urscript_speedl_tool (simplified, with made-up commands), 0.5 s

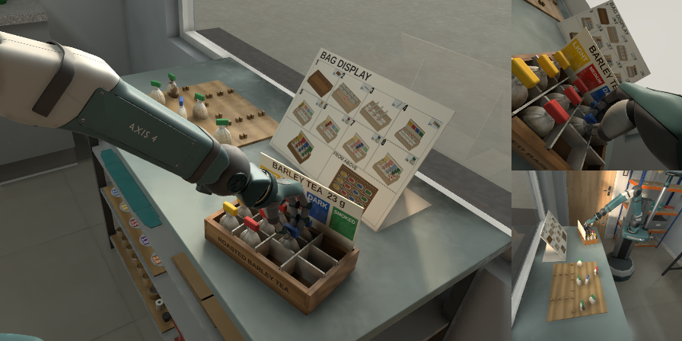R 92 546 598, 27 96 -5, 65 -15 74, 14, tips 15 32 125, 21 62 125, 4 62 125. Base. Camera 642, 3 57 82, 100 -5 0

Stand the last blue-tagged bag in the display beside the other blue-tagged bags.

speedl(in_tool([-0.002, 0.001, -0.027, 0.00, 0.00, 0.00]), a=5)
rq_move(157)
set_thumb([0.000, -0.025, 0.000])
set_index([0.000, 0.022, 0.000])
set_middle([0.000, 0.022, 0.000])
set_base([0.000, 0.000, 0.000])
